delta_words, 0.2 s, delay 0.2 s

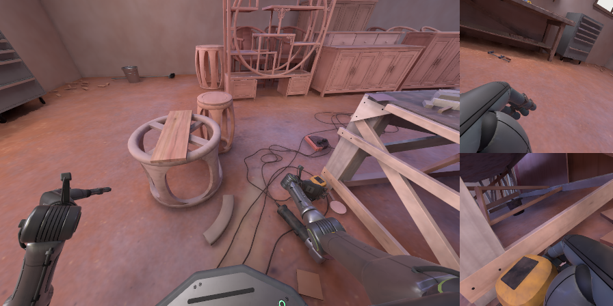R 534 756 611, 55 58 61, 75 -1 -66, 64, tips 16 14 148, 24 97 149, 5 96 149, -14 98 144, -33 92 130. L -514 451 340, -6 62 79, 100 2 6, 114, tips 18 13 147, 25 -124 148, 5 -124 149, -15 -125 145, -33 -123 122. Camera 838, 0 63 78, 100 0 0

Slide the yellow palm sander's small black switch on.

R up 19 tipaway 0 close 15t504541491i500474496m500487498r500495500l500500500 L up 18 away 1 tipaway 0
